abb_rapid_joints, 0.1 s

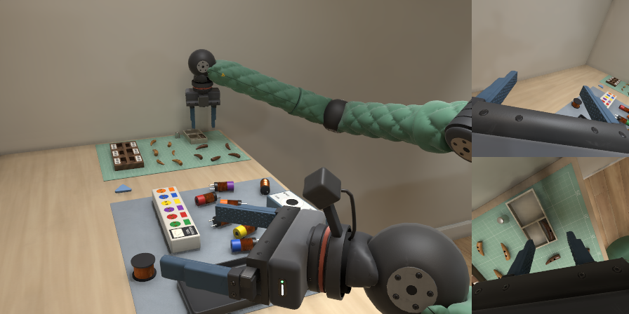R joints -35 74 62 87 -112 114 90, 442 -978 63, -4 -9 -100, -93 37 0, 56. L joints 64 26 -47 106 -128 39 15, 868 -85 242, 60 -80 -7, -80 -60 -2, 110. Torso joints 443. Camera 1032 270 490, -46 -81 -37, -87 50 0
T_ROB_R: MoveAbsJ [-35.4,74.2,61.8,86.7,-111.7,113.5,90.2], vmax, fine, tool0;
T_ROB_R: g_MoveTo 55.9;
T_ROB_L: MoveAbsJ [63.7,25.8,-47.1,105.7,-127.6,39.5,14.7], vmax, fine, tool0;
T_ROB_L: g_MoveTo 110.0;
Set_torso [442.8];

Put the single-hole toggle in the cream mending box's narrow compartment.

T_ROB_R: MoveAbsJ [-37.6,75.2,64.4,89.6,-116.4,116.0,90.6], vmax, fine, tool0;
T_ROB_R: g_MoveTo 86.1;
T_ROB_L: MoveAbsJ [63.7,25.8,-47.1,105.7,-127.7,39.5,14.7], vmax, fine, tool0;
